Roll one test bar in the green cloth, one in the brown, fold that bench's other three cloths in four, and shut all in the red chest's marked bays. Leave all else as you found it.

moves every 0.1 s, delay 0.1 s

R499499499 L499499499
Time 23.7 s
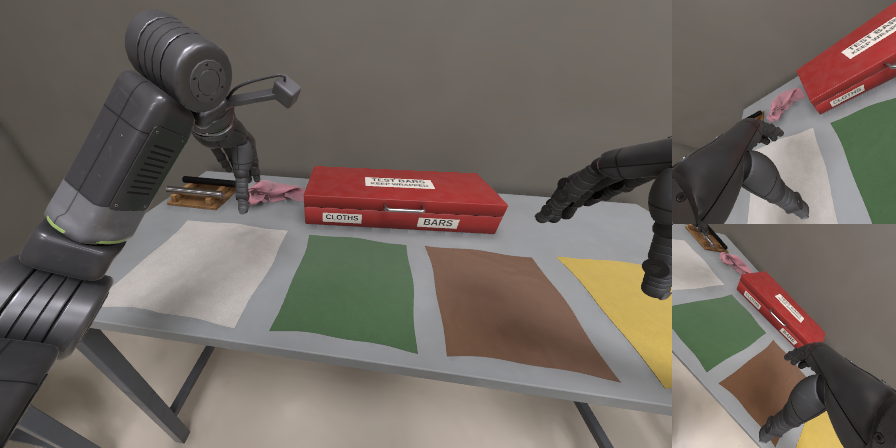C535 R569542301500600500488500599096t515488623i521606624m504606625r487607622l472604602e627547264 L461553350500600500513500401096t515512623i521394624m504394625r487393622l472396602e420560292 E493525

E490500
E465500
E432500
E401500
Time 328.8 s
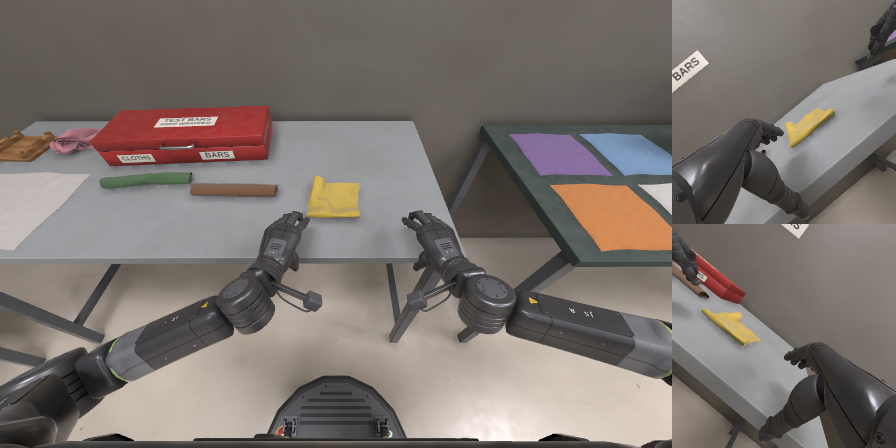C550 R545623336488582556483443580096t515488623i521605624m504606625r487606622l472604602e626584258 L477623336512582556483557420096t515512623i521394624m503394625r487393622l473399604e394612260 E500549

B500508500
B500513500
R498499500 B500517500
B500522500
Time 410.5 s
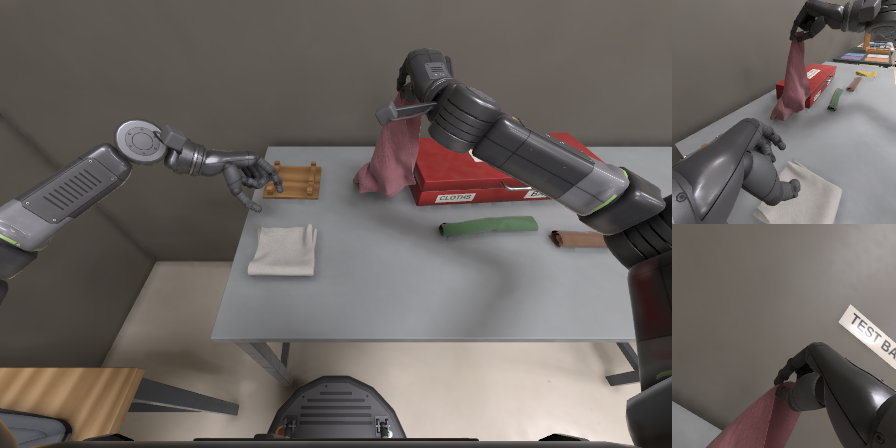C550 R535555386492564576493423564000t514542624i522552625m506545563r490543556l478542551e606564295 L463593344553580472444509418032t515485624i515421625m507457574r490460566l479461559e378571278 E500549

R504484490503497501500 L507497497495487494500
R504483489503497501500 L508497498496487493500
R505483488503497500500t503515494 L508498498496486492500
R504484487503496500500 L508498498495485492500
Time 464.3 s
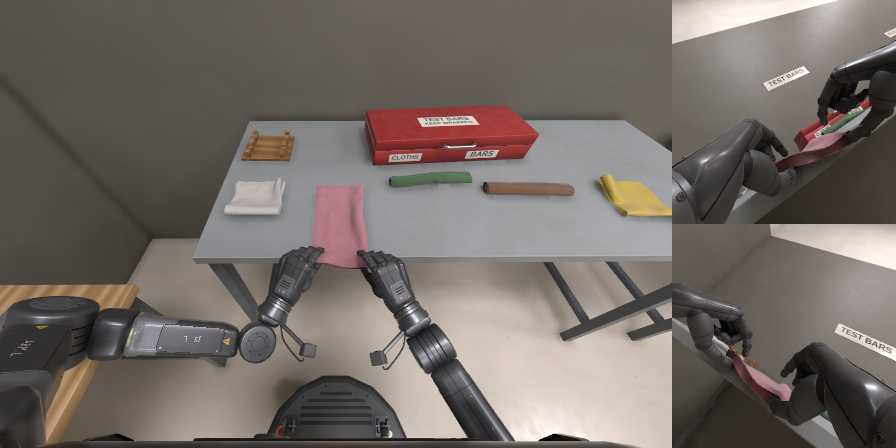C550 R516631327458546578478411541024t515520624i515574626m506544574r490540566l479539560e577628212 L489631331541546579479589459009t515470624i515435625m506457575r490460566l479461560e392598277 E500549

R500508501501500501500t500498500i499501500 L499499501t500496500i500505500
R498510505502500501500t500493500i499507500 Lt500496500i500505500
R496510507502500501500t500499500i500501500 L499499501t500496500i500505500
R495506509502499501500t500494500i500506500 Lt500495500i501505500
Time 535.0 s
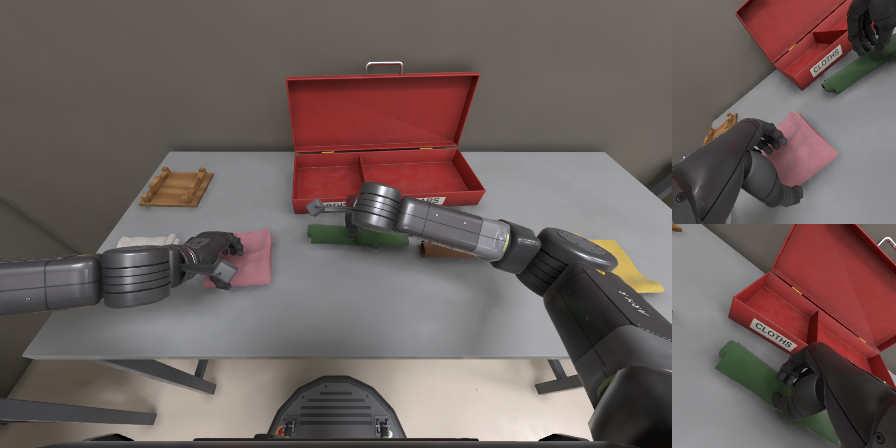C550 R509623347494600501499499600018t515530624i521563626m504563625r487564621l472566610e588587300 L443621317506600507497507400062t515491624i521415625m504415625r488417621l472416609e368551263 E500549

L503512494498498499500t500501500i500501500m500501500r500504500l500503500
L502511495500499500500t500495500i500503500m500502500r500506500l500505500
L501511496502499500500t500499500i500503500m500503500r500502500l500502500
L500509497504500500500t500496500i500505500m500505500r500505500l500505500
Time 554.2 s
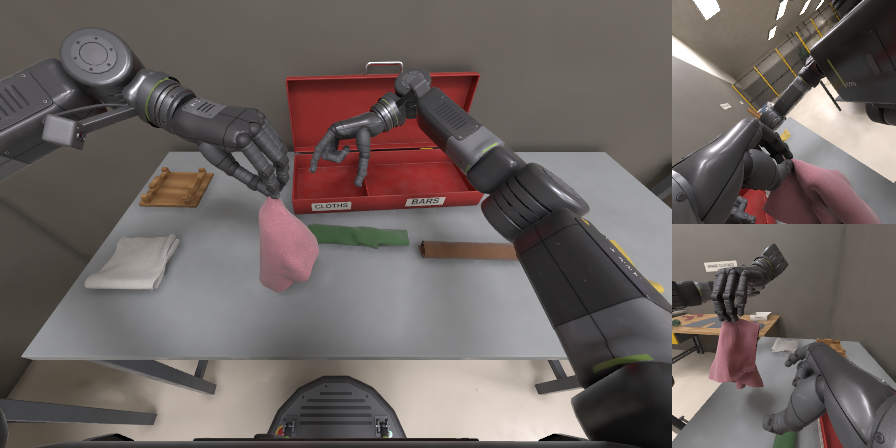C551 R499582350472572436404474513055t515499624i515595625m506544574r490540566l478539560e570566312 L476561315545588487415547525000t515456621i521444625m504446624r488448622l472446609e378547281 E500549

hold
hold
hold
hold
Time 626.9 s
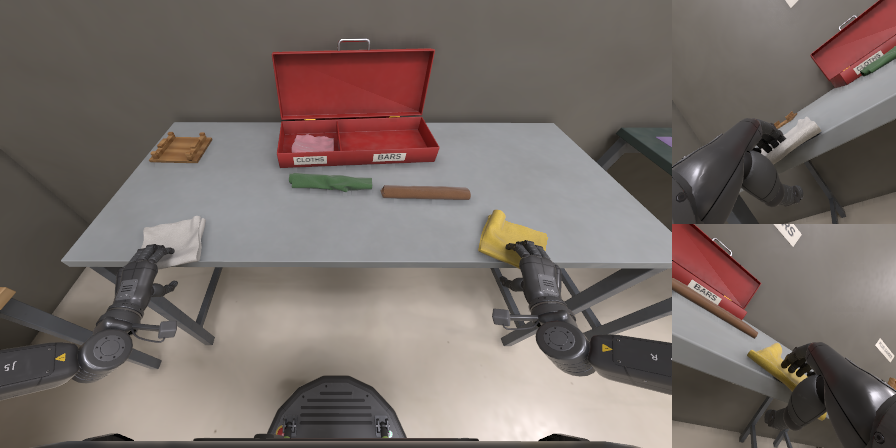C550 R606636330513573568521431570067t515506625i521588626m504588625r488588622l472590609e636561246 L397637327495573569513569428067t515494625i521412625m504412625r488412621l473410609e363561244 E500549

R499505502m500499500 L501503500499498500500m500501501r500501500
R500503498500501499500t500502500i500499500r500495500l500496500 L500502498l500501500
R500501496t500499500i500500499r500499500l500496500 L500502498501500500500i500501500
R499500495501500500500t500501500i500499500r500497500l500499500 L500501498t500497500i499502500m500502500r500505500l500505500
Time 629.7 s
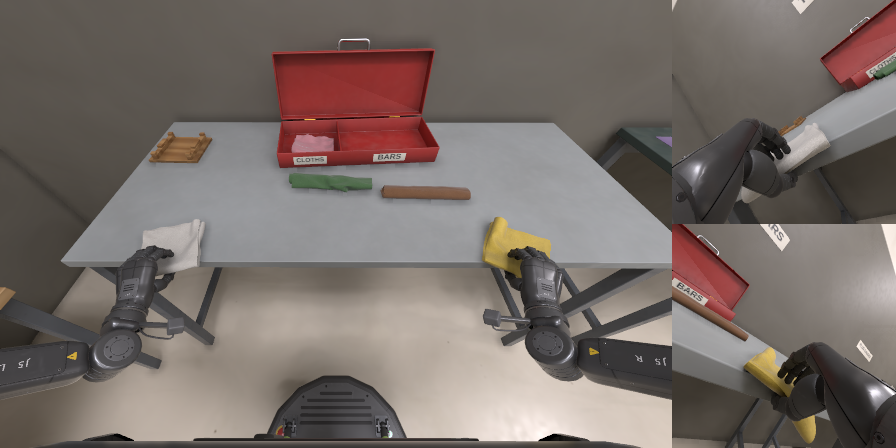C550 R607633328519567572523426563023t515528625i521566625m504565626r488567622l472569609e635563247 L396634329491567573515574434024t515473625i521434625m504434626r487432622l472431609e363562246 E500549

R500494500498500501500t500504500i500495500m500494500r500494500l501495500 L500493500498500500500t500495500i500505500m500506500r500505500l500505500
R500494500t500505500i500494500m500494500r500494500l501495500 L500494500498500500500t499495500i500505500m500506500r500505500l500505500
R500495500t500505500i500495500m500494500r500494500l500495500 L500495500t499495500i500505500m500506500r500505500l500505500
R500497500t499505500i500494500m500493499r500494500l500495500 L500497500t500495500i500505500m500506500r500505500l500505500
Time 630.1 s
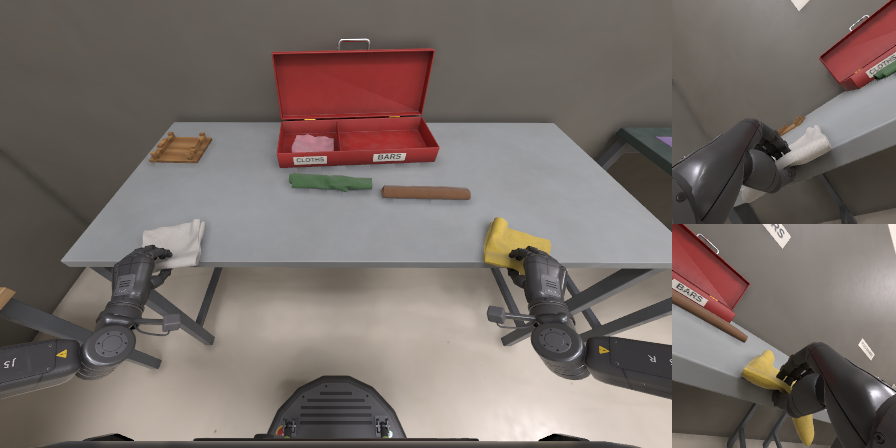C550 R606631328518569570524428565011t516533625i521560626m504558626r488559622l473563609e636561244 L396631328491569572515572432011t515467625i521440626m504442626r487439622l472437609e362560243 E500549

Rt500505500i500494500m500494499r500494500l500495500 Lt500494500i500506500m500506499r500505500l500505500
Rt500505500i500494500m500494500r500494500l500495500 Lt500494500i500506500m500507499r500505500l500505500
Rt500506500i500493500m500495500r500494499l500495500 Lt500494499i500506499m500506499r500505500l500505500
Rt500508499i500492498m500494499r500495499l500495500 Lt500491499i500507499m500507499r500505500l501505500
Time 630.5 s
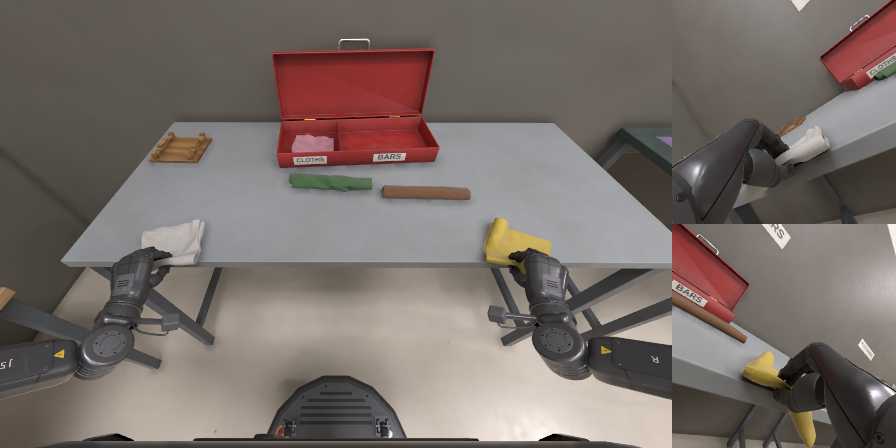C550 R606630328518569570524428565002t515536625i521555626m504552627r487551622l472556609e636561244 L396630328491569572515572432002t515463626i522445626m504447626r487446622l472444609e362560242 E500549

Rt500508498i500495498m500496498l500493500 Lt500495499i499507499r500506500l501506500
Rt501518495i499491497m501493497 Lt500494498i499505499m500504498r500505500
Rt502526491i498489496m501491496 Lt501484495i499507497m501506497
Rt503528489i498487495m501490495 Lt502476492i499511496m501508496
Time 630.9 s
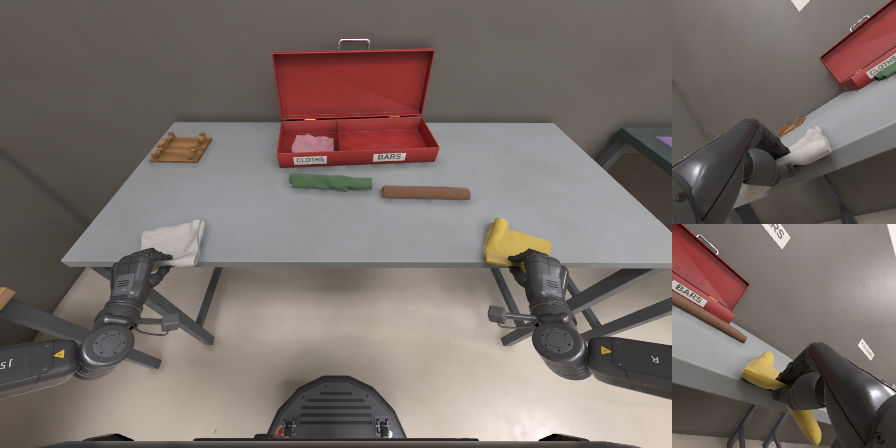C550 R606630328518569570524428565001t515536626i521551626m504552628r487547621l472549609e636561244 L396630328491569572515572432002t514465626i521448626m504449627r487452622l473450609e362560242 E500549

Lt503472489i499513494m501509495
hold
Li498513495
hold
hold
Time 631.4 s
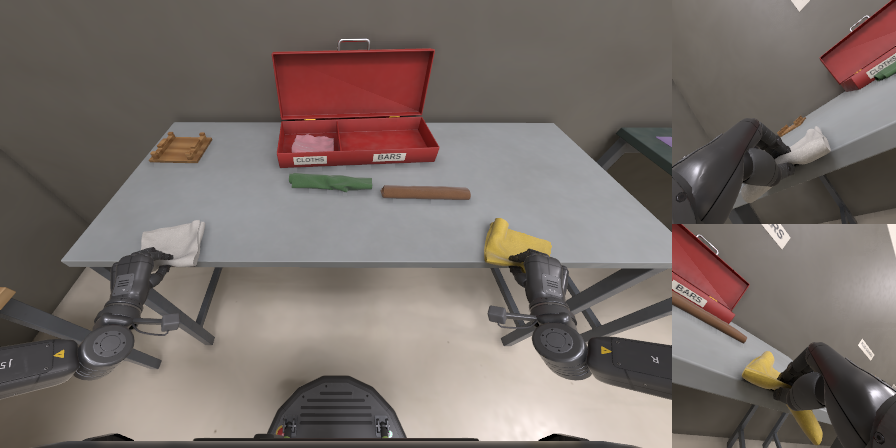C550 R606630328518569570524428565000t514536626i520552626m503552627r487547621l472548609e636561244 L396630328491569572515572432000t515462626i523448626m504448627r487453622l473451609e362560242 E500549

hold
hold
R500497501499500500500 L500498501
R500494502 L500495502499500499500
R501491503498499501500 L499491503498500499500
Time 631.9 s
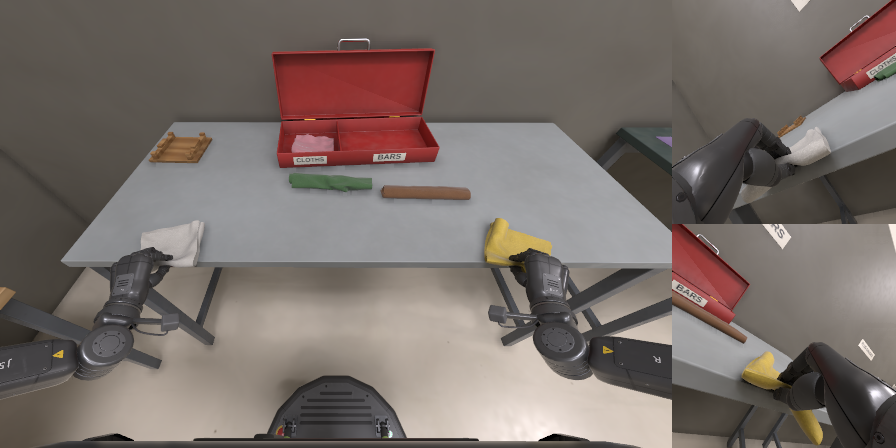C550 R606629328518569570524428565000t514537626i520552626m503552627r487547621l472548609e636560243 L396630328491569571515572432000t515463626i523448626m504449627r487453622l473451609e362559242 E500549

R501488503497499501500 L499487503498501500500
R501485503497499501500 L499485503497501500500
R501484504497499501500 L499484504497501499500
R501482505496498501500 L499481506496501499500t502474490
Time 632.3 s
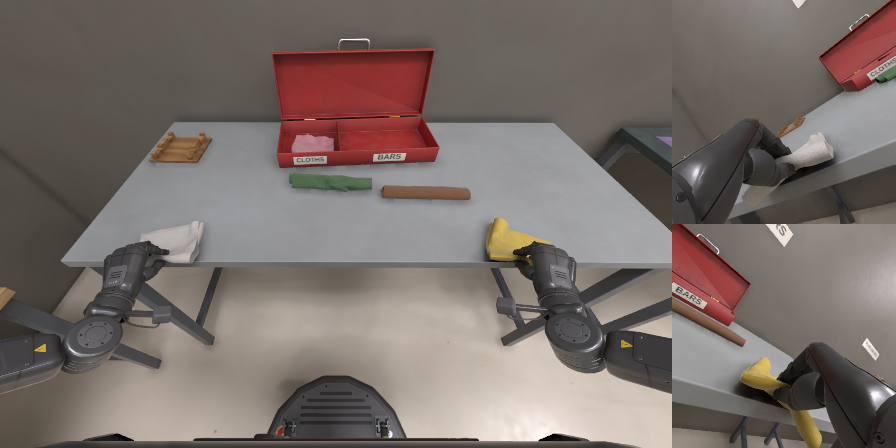C550 R607624329516572567524431568000t514537626i520552626m503552627r487547621l472548609e637557239 L396625329492572569515569429000t515462626i523448626m504449627r487453622l473451609e362557237 E500549

R502479507495498501500 L499479507495501499500
R502476509494498502500 L499477509494501499500
R502476510494498502500 L500476510493502500500
R501481508495498501500 L500480508494502500500
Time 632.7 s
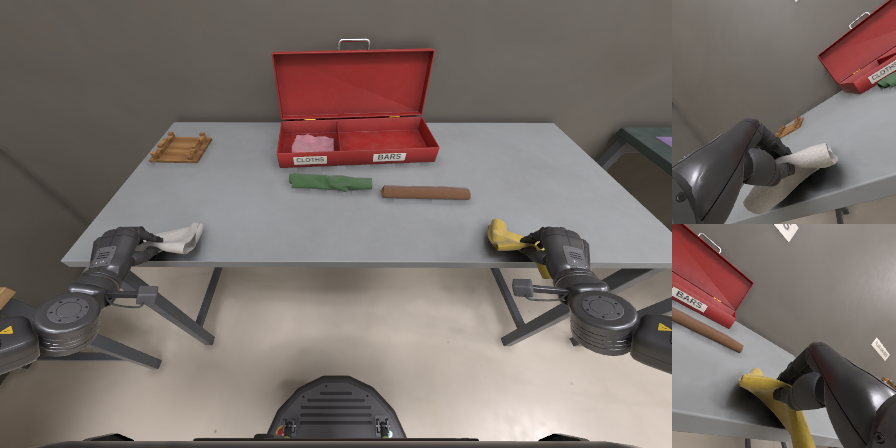C550 R607615332513578562523437574000t514537626i520552626m503552627r487547621l472548609e637553232 L396616332494578563515563424000t515462626i523448626m504449627r487453622l473451609e361553231 E500549

R501486506496498500500 L500485506496501500500
R500492504
L500497502
hold
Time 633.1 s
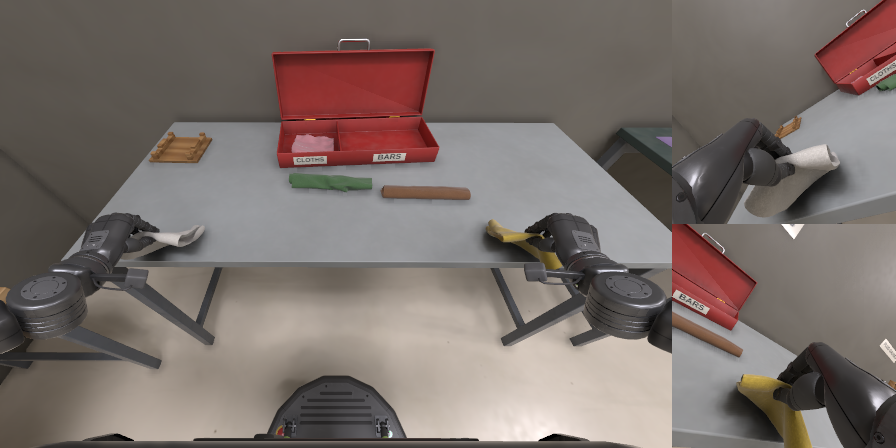C550 R608610333511581558522441578000t514537626i520552626m503552627r487547621l472548609e637551228 L396611334495581559514559420000t515462626i523448626m504449627r487453622l473451609e362552228 E500549

hold
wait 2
R500493504498499501500 L500494504498501499500
R499485508496498501500 L501486508496501499500
R498477512494497501500 L503477512494502500500
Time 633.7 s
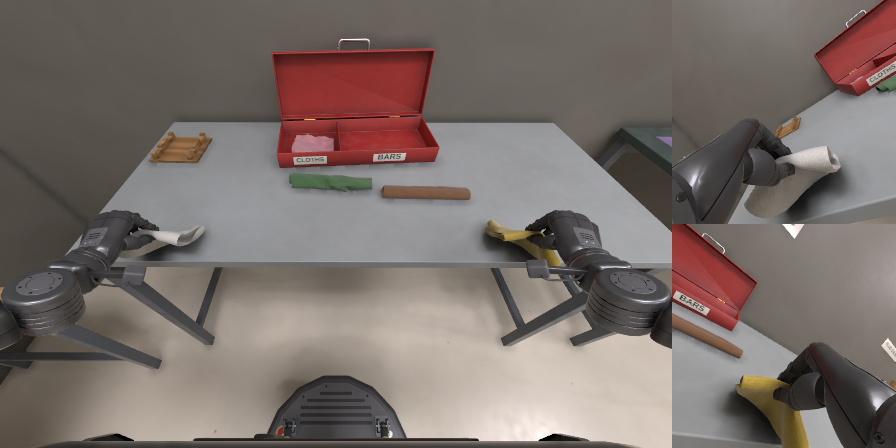C550 R607608334510582557522442579000t514537626i520552626m503552627r487547621l472548609e637551228 L396609335496582557514557419000t515462626i523448626m504449627r487453622l473451609e362551227 E500549

R497471515492495501500 L505471514493503500500
R497469516493495501500 L506469516493503500500
R496472514494495500500 L508471516493503500500
R494477512495496500500 L511476514495503500500
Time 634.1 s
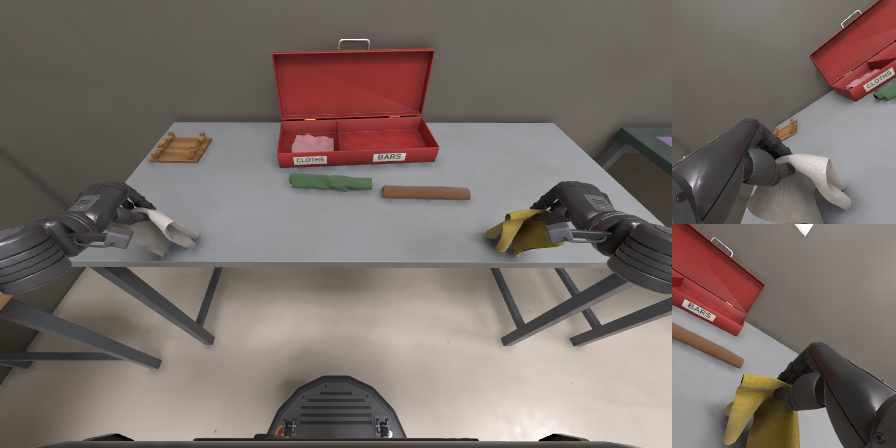C550 R606596340506587549517451585000t514537626i520552626m503552627r487547621l472548609e637550228 L398597340498587549510549413000t515462626i523448626m504449627r487453622l473451609e362551229 E500549

R492481511496496500500 L515479513497503500500
R490485510497497500500 L521481513497502501500
R489486509498497499500 L527481513497501501500
R488486509498497499500 L532482513498501501500
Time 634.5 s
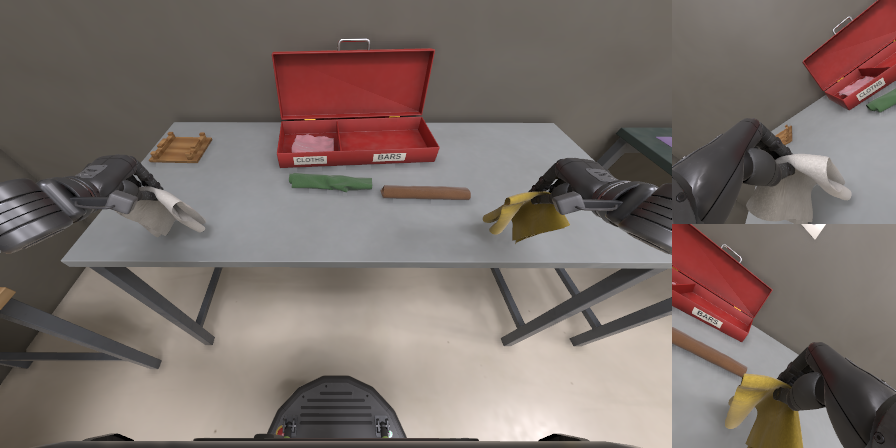C550 R602589344504590544512456589000t514537626i520552626m503552627r487547621l472548609e637551232 L406588345499590544507544411000t515462626i523448626m504449627r487453622l473451609e362552236 E500549

R487487508498497499500 L534483513498502501500
R485489507498497499500 L535485512498502501500
R485490507498497499500 L536486512e509499539
R486491506499498500500 L535489511499501501500
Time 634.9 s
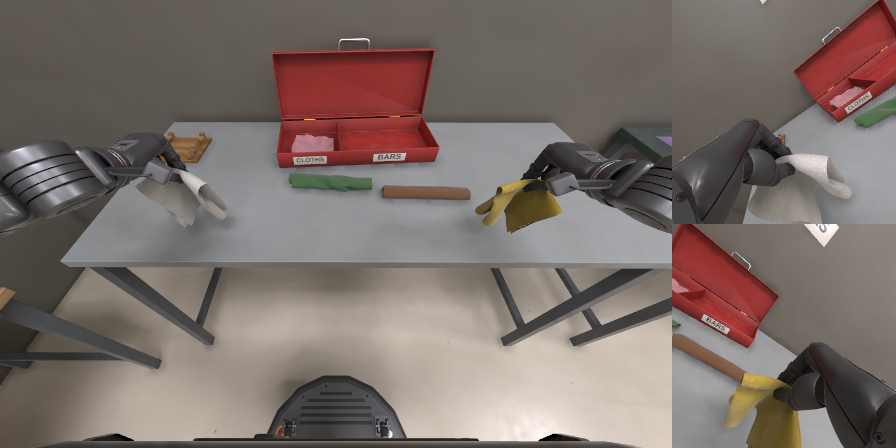C550 R596584347503591541507458591000t514537626i520552626m503552627r487547621l472548609e637552238 L421581350499591542504542409000t515462626i523448626m504449627r487453622l473451609e364554252 E500549

R486493505500498500500 L533491510
R485495505500498500500 L533494509500501500500
R485495504500498500500 L533495509
R484496504500497500500 L534496509500501500500
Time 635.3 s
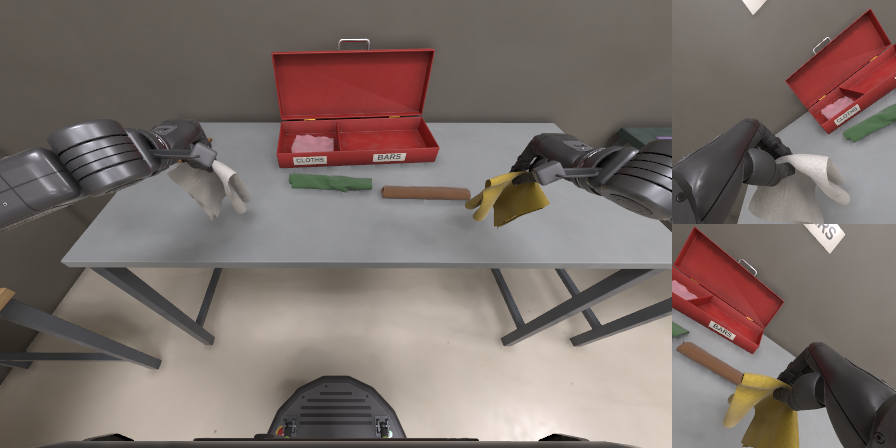C550 R590581349502591541504459591000t514537626i520552626m503552627r487547621l472548609e636553244 L436578355499591541503541409000t515462626i523448626m504449627r487453622l473451609e369554268 E500549

R482496504500497500500 L537496510e521498535
R481496504500498500500 L539496510500501500500
R481496504500498500500e498498515 L539496509
R481496503500498500500 L539496508500501500500
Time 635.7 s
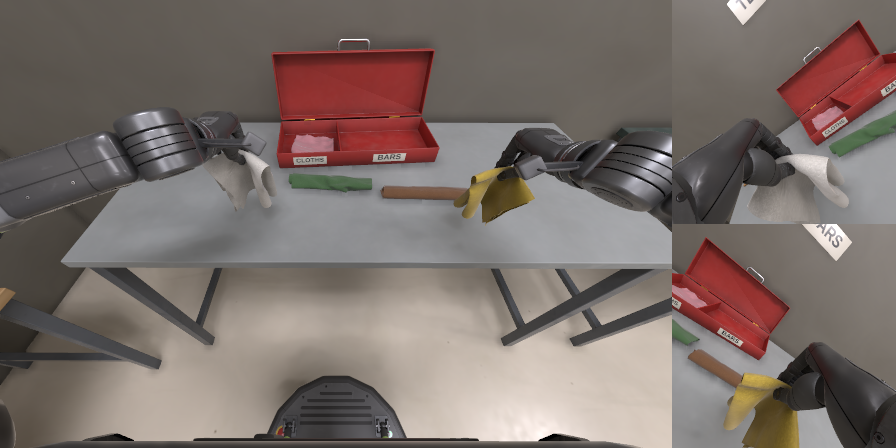C550 R582580351501591541501459591000t514537626i520552626m503552627r487547621l472548609e635554250 L452576359499591541501541409000t515462626i523448626m504449627r487453622l473451609e379554283 E500549

R481496503500497500500 L538496508
R481497502 L536496507e531496527
R482497502500498500500 L534497506e529495523
R484496502 L531498506500501500500e526496519
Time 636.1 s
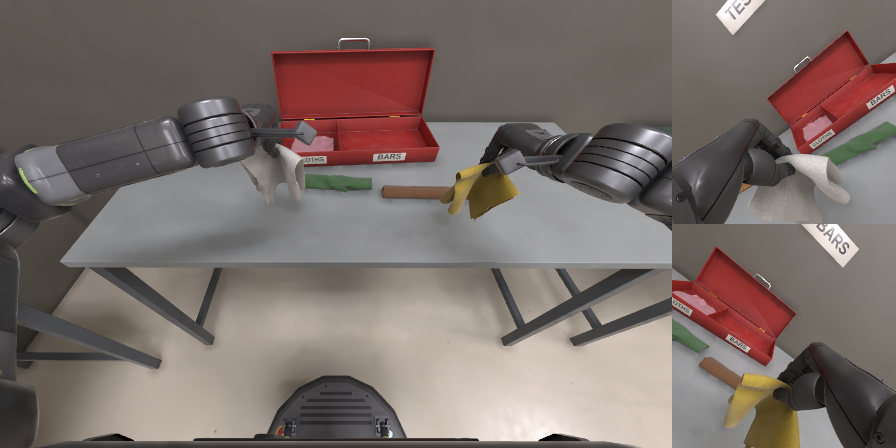C550 R574579352499591541498459591000t514537626i520552626m503552627r487547621l472548609e633553256 L469575363499591541501541409000t515462626i523448626m504449627r487453622l473451609e392553296 E500549

R486497501500499500500 L528498505
R487497501500498500500 L524498504
R489497500 L519497503
R492498500 L513498502501501499500
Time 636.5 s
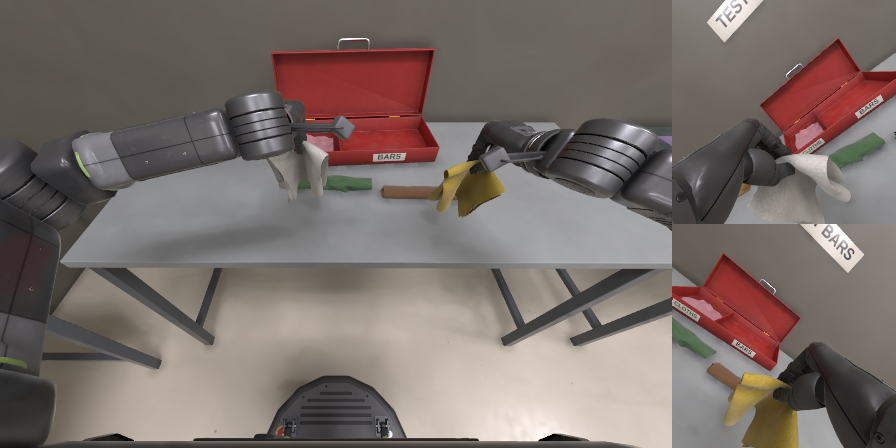C550 R568578353498591541496459591000t514537626i520552626m503552627r487547621l472548609e632553261 L481575365500592540500540408000t515462626i523448626m504449627r487453622l473451609e403552304 E500549

R494498499 L507498500
L503499499
L500499499500500500500
R499499499 L499499499
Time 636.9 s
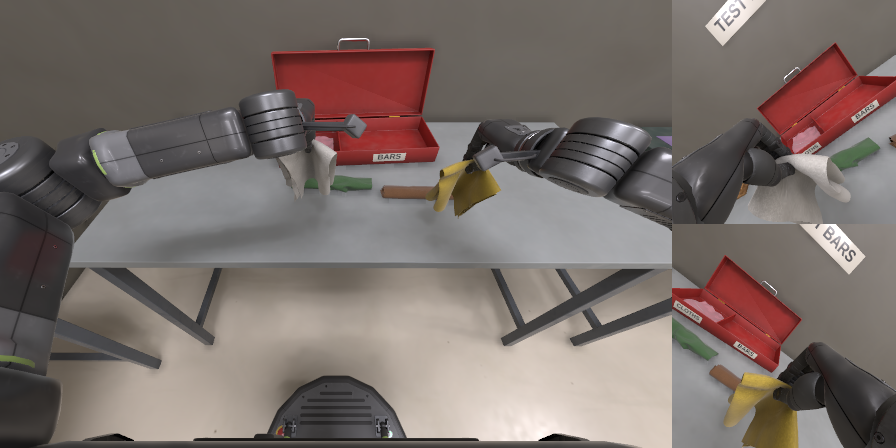C550 R566578353498591541496459591000t514537626i520552626m503552627r487547621l472548609e631553263 L484574366501591541500541409000t515462626i523448626m504449627r487453622l473451609e406552306 E500549

hold
hold
hold
R498498498 L498498498
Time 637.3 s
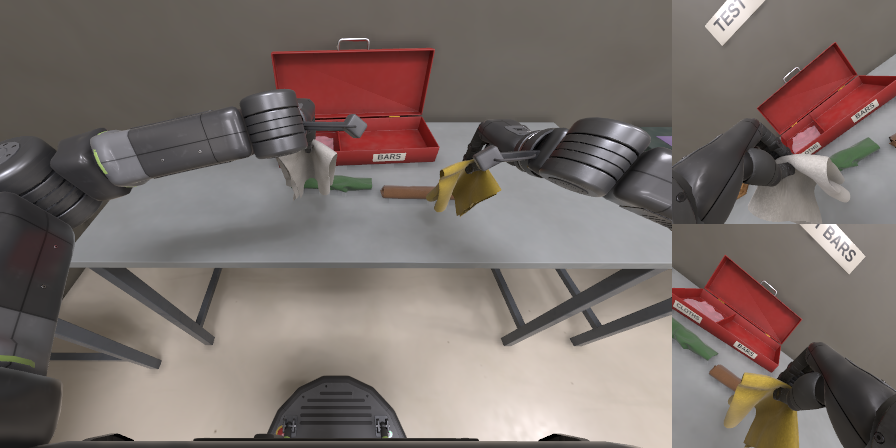C550 R566578353498591541496459591000t514537626i520552626m503552627r487547621l472548609e631553263 L484574366500591541500541409000t515462626i523448626m504449627r487453622l473451609e407552306 E500549

R498498497 L497498497
R498498497 L497498497
hold
hold
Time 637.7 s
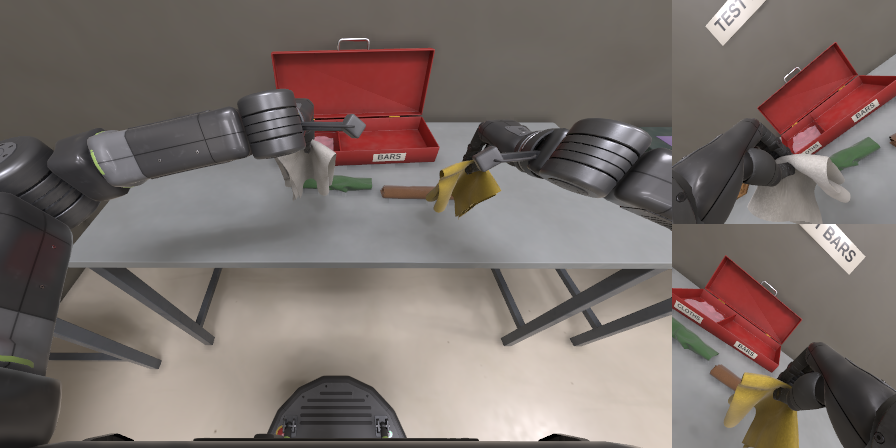C550 R566578353498591541496459591000t514537626i520552626m503552627r487547621l472548609e631553263 L484574365500591541500541409000t515462626i523448626m504449627r487453622l473451609e406552306 E500549

hold
hold
hold
hold
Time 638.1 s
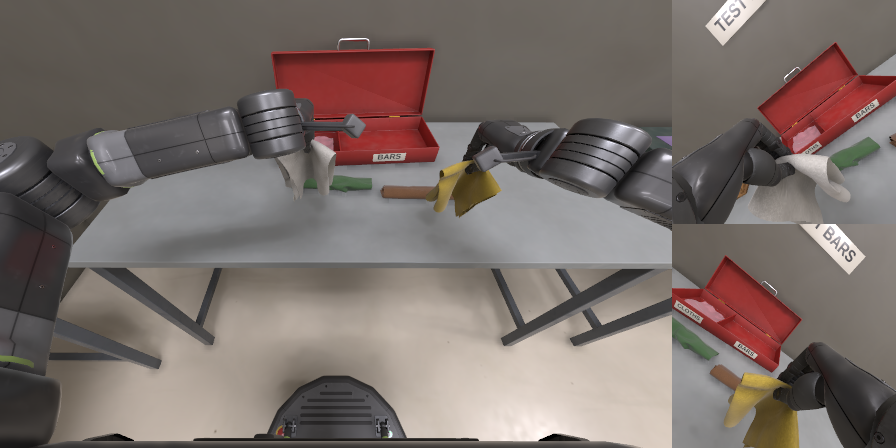C550 R566578353498591541496459591000t514537626i520552626m503552627r487547621l472548609e631553263 L484574365500591541500541409000t515462626i523448626m504449627r487453622l473451609e406552306 E500549

hold
hold
hold
hold
hold
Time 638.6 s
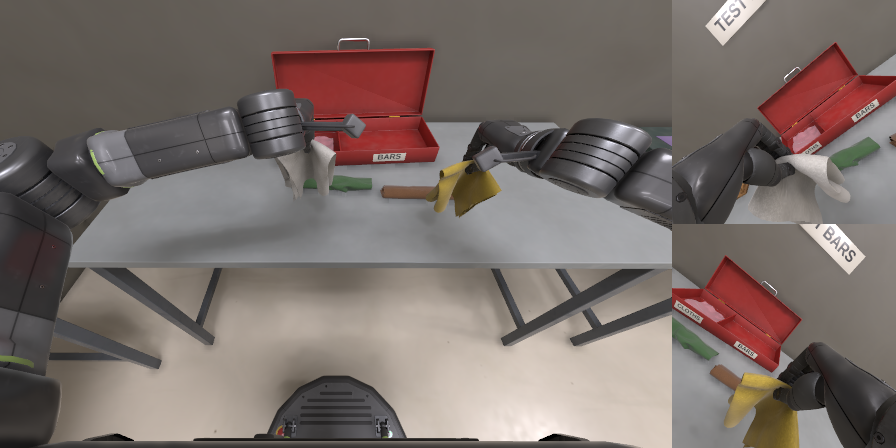C550 R566578353498591541496459591000t514537626i520552626m503552627r487547621l472548609e631553263 L484574365500591541500541409000t515462626i523448626m504449627r487453622l473451609e406552306 E500549

hold
hold
B506503500
B518507500
R497499502 B530512500
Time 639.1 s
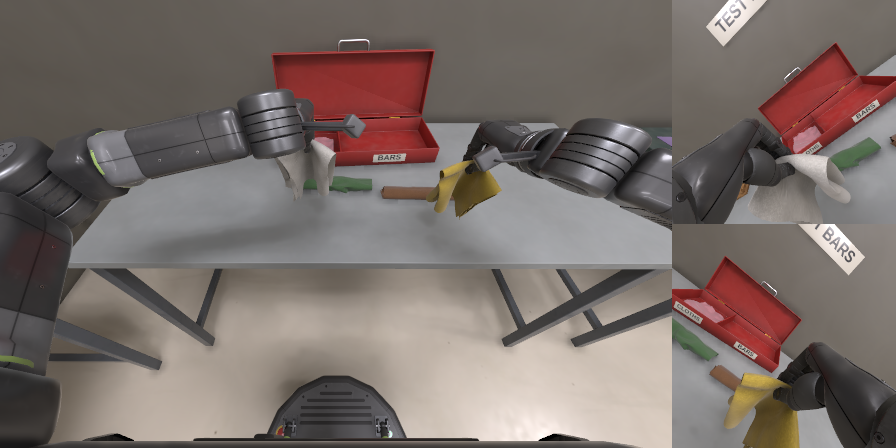C550 R566577353498591541496459591000t514537626i520552626m503552627r487547621l472548609e631554263 L483574366500591541500541409000t515462626i523448626m504449627r487453622l473451609e406552306 E500549

B540517500
B548521500
B553522501
B555523501
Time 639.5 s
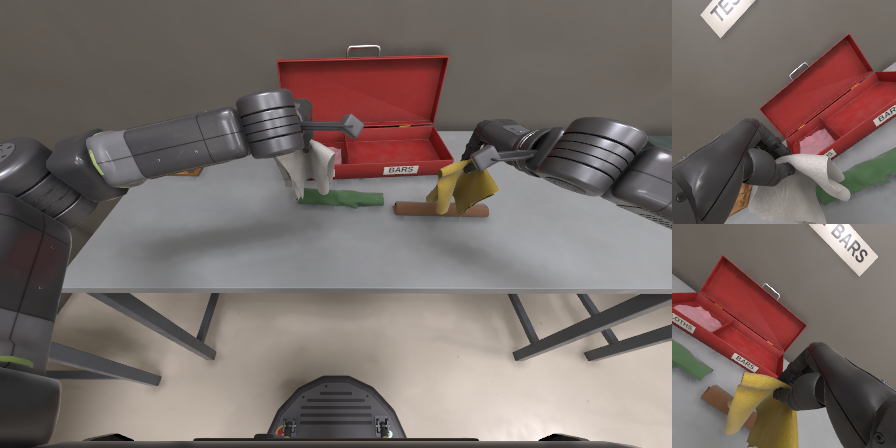C550 R566578353498591541495459591000t514537626i520552626m503552627r487547621l472548609e632553261 L483574366500591541500541409000t515462626i523448626m504449627r487453622l473451609e407552303 E500549

B554522500
B550521500
B543519500
B534515500
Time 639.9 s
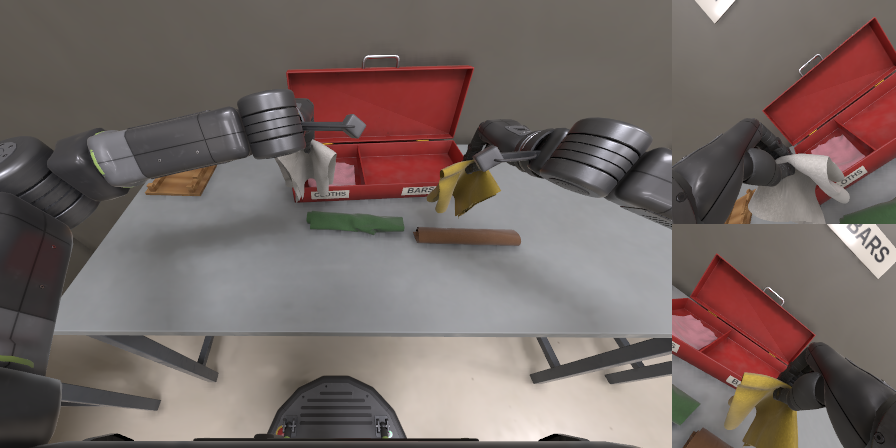C551 R566578353498591540496460591000t514537626i520552626m503552627r487547621l472548609e632553259 L484574365500591541500541409000t515462626i523448626m504449627r487453622l473451609e407552302 E500549

B524510500
B512504500
L502497496
hold
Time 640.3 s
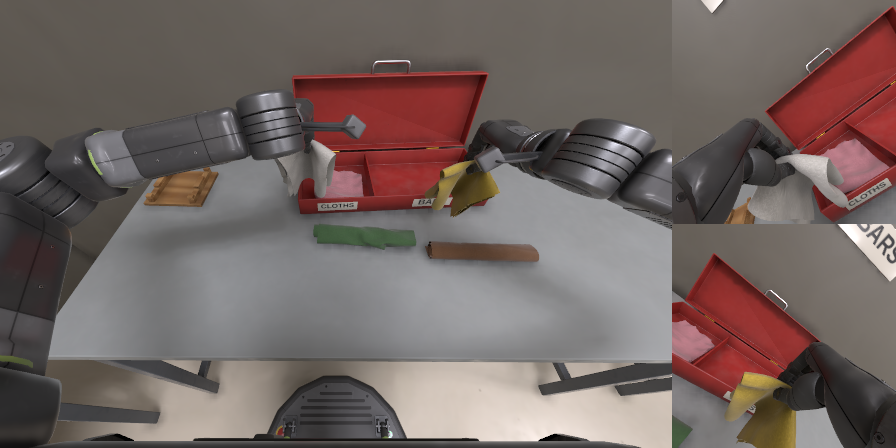C551 R566578352498591540495460591000t514537626i520552626m503552627r487547621l472548609e632553260 L484574364501591541500541409000t515462626i523448626m504449627r487453622l473451609e407552304 E500549

hold
hold
hold
hold
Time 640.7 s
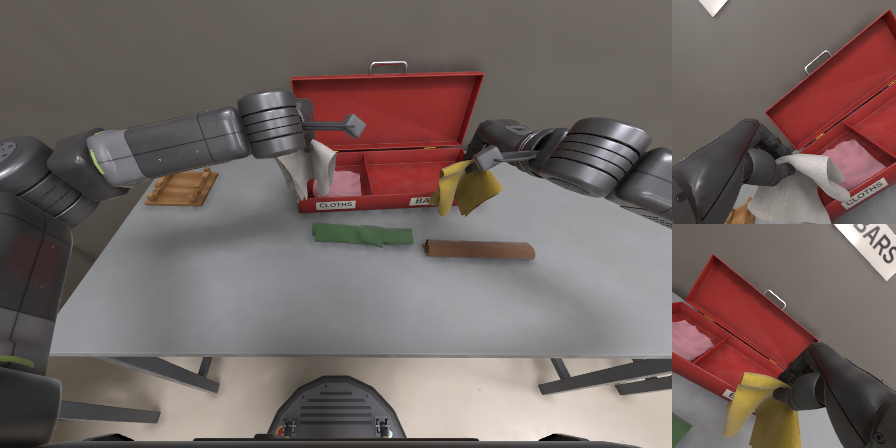C550 R566578353498591541496459591000t514537626i520552626m503552627r487547621l472548609e631553263 L484574365500591541500541409000t515462626i523448626m504449627r487453622l473451609e406552306 E500549

hold
hold
hold
L499499499
